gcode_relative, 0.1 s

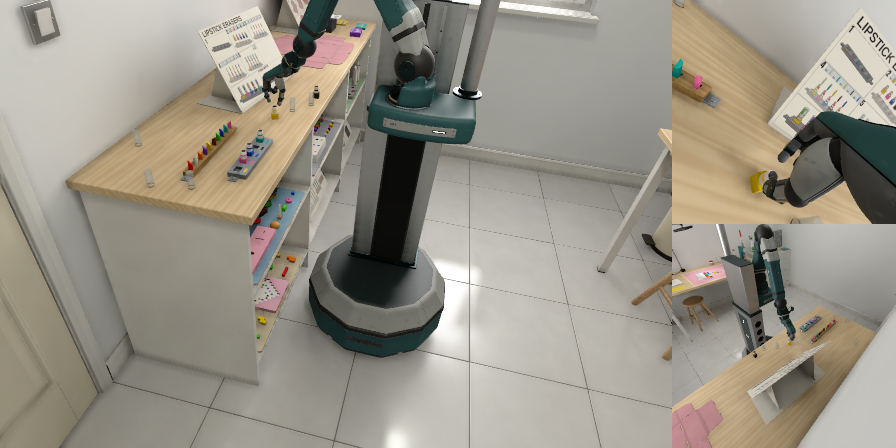R -68 -466 871, 0 0 -100, -30 -95 0, 16, tips 15 25 124, 15 69 125, 7 43 74. Base. Camera 1371 51 1526, -77 -14 -62, -23 97 6

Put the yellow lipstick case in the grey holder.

G91 G1 X0.0 Y0.0 Z0.0 A0.0 B0.0 C0.0 S15.7
